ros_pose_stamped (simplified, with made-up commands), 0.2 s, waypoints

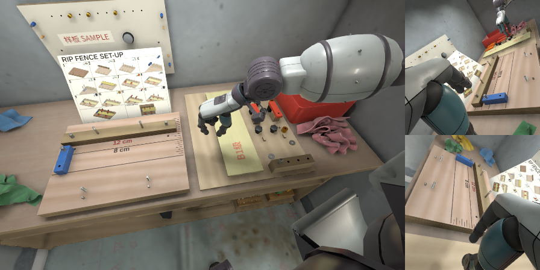R 465 -241 158, 1 0 -100, 63 78 1, 12, tips 22 35 153, 23 80 155, 9 54 93. L 635 512 241, 9 -34 -94, -22 91 -35, 119, tips 21 14 152, 30 -130 154, 6 -130 154. Base. Head -27 54. Camera 143 -34 655, 53 -27 -81, -46 -89 0
right_pose: {position: {x: 0.4648, y: -0.2411, z: 0.1577}, orientation: {x: 0.334, y: 0.942, z: 0.002, w: 0.003}}
right_gripper: {position: 0.0117}
right_thumb: {thumb_x: 0.0216, thumb_y: 0.0351, thumb_z: 0.1530}
right_index: {index_x: 0.0232, index_y: 0.0804, index_z: 0.1552}
right_middle: {middle_x: 0.0088, middle_y: 0.0541, middle_z: 0.0929}
left_pose: {position: {x: 0.6355, y: 0.5125, z: 0.2408}, orientation: {x: -0.117, y: 0.977, z: -0.175, w: 0.024}}
left_gripper: {position: 0.1190}
left_thumb: {thumb_x: 0.0214, thumb_y: 0.0135, thumb_z: 0.1519}
left_index: {index_x: 0.0299, index_y: -0.1296, index_z: 0.1536}
left_middle: {middle_x: 0.0058, middle_y: -0.1302, middle_z: 0.1545}
base: {forward: 0.0000, left: 0.0000, turn_left: 0.000}
head: {pan: -0.478, tilt: 0.937}

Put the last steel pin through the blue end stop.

right_pose: {position: {x: 0.4227, y: -0.2960, z: 0.1557}, orientation: {x: 0.334, y: 0.942, z: -0.001, w: -0.001}}
right_gripper: {position: 0.0121}
right_thumb: {thumb_x: 0.0217, thumb_y: 0.0349, thumb_z: 0.1530}
right_middle: {middle_x: 0.0087, middle_y: 0.0541, middle_z: 0.0931}
left_pose: {position: {x: 0.6352, y: 0.5125, z: 0.2405}, orientation: {x: -0.117, y: 0.977, z: -0.174, w: 0.023}}
left_middle: {middle_x: 0.0058, middle_y: -0.1301, middle_z: 0.1545}
base: {forward: 0.0000, left: 0.0001, turn_left: 0.000}
head: {pan: -0.477, tilt: 0.937}
